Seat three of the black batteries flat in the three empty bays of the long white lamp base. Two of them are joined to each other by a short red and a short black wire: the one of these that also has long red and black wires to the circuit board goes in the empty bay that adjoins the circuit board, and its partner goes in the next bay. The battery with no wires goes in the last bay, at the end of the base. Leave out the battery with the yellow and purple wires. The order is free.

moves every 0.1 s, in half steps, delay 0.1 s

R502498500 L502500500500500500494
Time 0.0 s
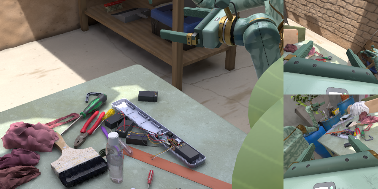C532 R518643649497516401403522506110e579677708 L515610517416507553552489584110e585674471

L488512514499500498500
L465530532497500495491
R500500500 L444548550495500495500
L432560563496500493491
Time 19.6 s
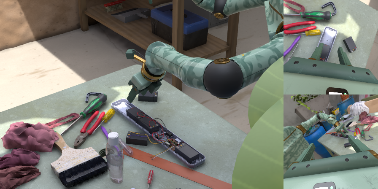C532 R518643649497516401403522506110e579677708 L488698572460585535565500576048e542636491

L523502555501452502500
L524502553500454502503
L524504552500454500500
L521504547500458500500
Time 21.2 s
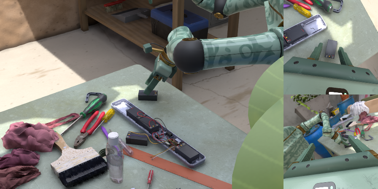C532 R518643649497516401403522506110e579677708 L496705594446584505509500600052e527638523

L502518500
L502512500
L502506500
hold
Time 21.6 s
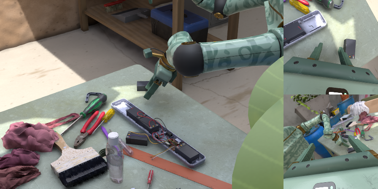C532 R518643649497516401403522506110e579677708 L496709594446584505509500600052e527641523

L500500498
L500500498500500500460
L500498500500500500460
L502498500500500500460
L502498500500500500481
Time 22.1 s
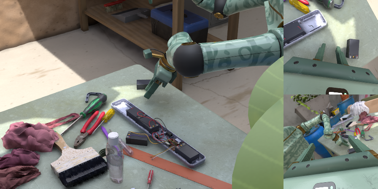C532 R518643649497516401403522506110e579677708 L496709594446584505509500600019e527641523

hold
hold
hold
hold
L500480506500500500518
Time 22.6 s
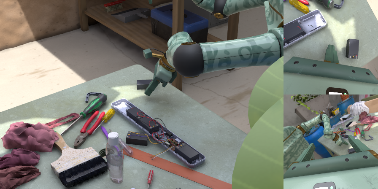C532 R518643649497516401403522506110e579677708 L496709594446584505509500600000e527641523

L498464514500500500538
L498460532500496500500e496472534
L495466550500492500512
L492476564500490500500
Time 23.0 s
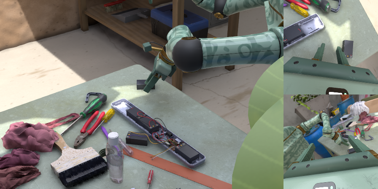C532 R518643649497516401403522506110e579677708 L496704597446584504507500600038e526637527

L491484568500490500506
L494490554500492500500
L497494534500494502500
L499496518
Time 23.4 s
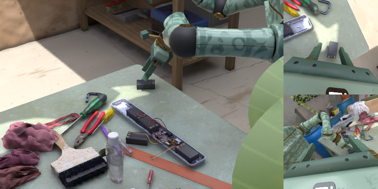C532 R518643649497516401403522506110e579677708 L494700611446584500500500600056e525636542

L500496508
hold
Le501490504
L502498500500498500500
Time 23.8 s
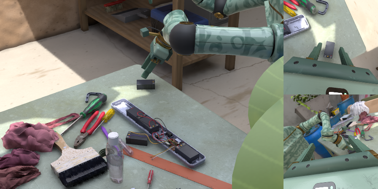C532 R518643649497516401403522506110e579677708 L494699613446584499499500600056e526636545

hold
hold
hold
hold
L502514499500502500496
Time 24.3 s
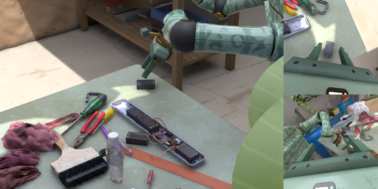C532 R518643649497516401403522506110e579677708 L494699614446584499498500600056e526634546

L502528499
L502532500
L502528500e500508506
L502524499e500498506
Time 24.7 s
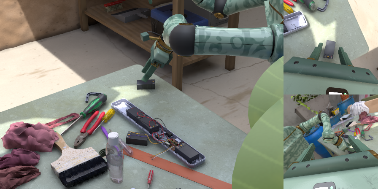C532 R518643649497516401403522506110e579677708 L494704613446584499499500600052e526637546

L502518499e500498506
L502512500e501502504
L502506500e500504500
Le500502500
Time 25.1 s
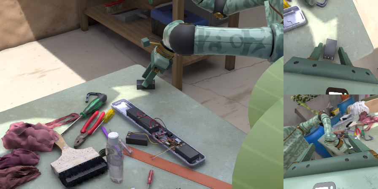C532 R518643649497516401403522506110e579677708 L494709613446584499499500600052e526637547

hold
hold
L502500500502500500460
L500500500502500500460
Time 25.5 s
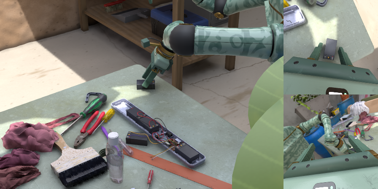C532 R518643649497516401403522506110e579677708 L494709613446584499499500600052e526638547

L500498498500500500460
L500498498500500500490
L502498500500500500490
L502498500500500500490
hold
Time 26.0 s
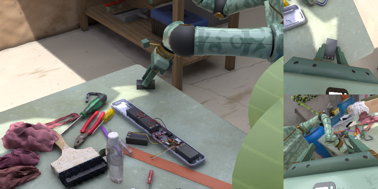C532 R518643649497516401403522506110e579677708 L494709613446584500499500600034e526638547

hold
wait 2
L500478500
L501458496500502500500
L497458487500510500500
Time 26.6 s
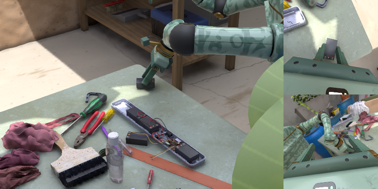C532 R518643649497516401403522506110e579677708 L494706613446584500499500600034e526637547

L492468475500520500500
L489482464500534500500
L489490456500544500500
L488494451502548500500
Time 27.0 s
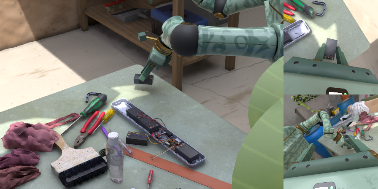C532 R518643649497516401403522506110e579677708 L492701607447584510519500598034e526633537

L486496449502548500500
L487496447500548500500
L487496447500550500500
L488496450500548498500e529496427
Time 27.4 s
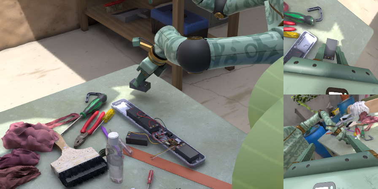C532 R518643649497516401403522506110e579677708 L489700596454584529554500584034e529634516

L490498452500542498500e524494444
L492496465502532500500e518498461
L493498478502522500500
L497496487500512500500
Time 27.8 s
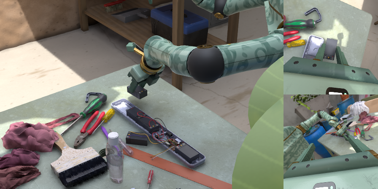C532 R518643649497516401403522506110e579677708 L487700587465584541575500566034e534633503

L501498494500506500500
L501498496
L500498498
hold
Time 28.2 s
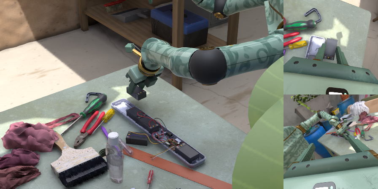C532 R518643649497516401403522506110e579677708 L487700586467584543578499562034e535634501

hold
hold
L486500488
L471500476
L460502469500502502500
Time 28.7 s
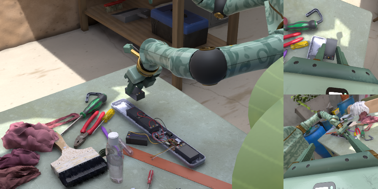C532 R518643649497516401403522506110e579677708 L485700584467584543578499562034e536634501

L458504469
L469512476498500500500
L483520485497500497500
L494526492495500497500
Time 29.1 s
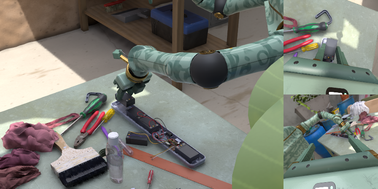C532 R518643649497516401403522506110e579677708 L477702578467585542579500562034e536635500

L499526498495500497500
L500520498
L502512499
L502506500
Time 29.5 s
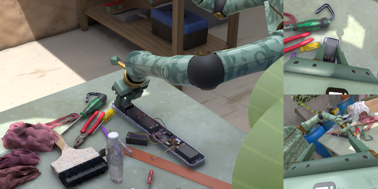C532 R518643649497516401403522506110e579677708 L476708577469587540579500562034e535638502

L502504500
L502502500
hold
hold
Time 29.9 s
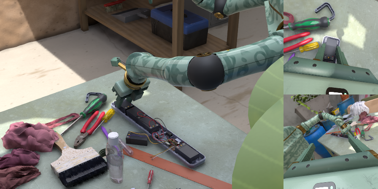C532 R518643649497516401403522506110e579677708 L476709577469586540579500562034e535638502

hold
L502498500
L500498502
L497498505
L499500504503500503500
L502502499507500506510
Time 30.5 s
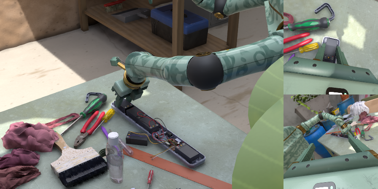C532 R518643649497516401403522506110e579677708 L476709578469586540579500562034e534638503

L503502497507500504506
hold
L500498500
L500496500
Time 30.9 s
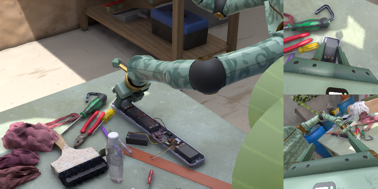C532 R518643649497516401403522506110e579677708 L476709578467584543579500561040e536640500

L500480500
L500458500
L503438497e506462493
L508426492498500500521
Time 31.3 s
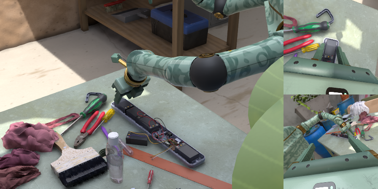C532 R518643649497516401403522506110e579677708 L476703578467584543579499562040e536638500

L519422476
L529426460500500500540
L535432451500500500540
L537440452500500500540
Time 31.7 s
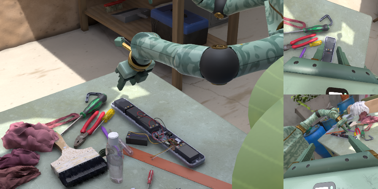C532 R518643649497516401403522506110e579677708 L481687571466584543579500562052e541629493

L530456464500500500523
L520472476
L510486486
L504492493
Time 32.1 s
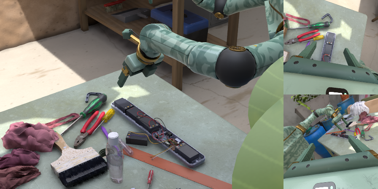C532 R518643649497516401403522506110e579677708 L487678565466584543579500562090e548626485

hold
hold
L502498500
hold
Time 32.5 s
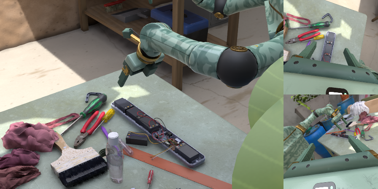C532 R518643649497516401403522506110e579677708 L487678564466584543579500562090e549626484

hold
hold
hold
hold
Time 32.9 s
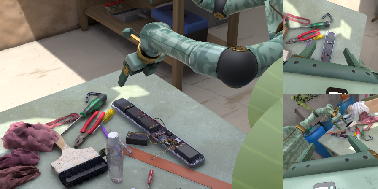C532 R518643649497516401403522506110e579677708 L487678564466584543579500562090e549626484

hold
hold
hold
hold
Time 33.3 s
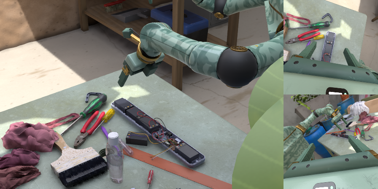C532 R518643649497516401403522506110e579677708 L487678564466584543579500562090e549626484

done
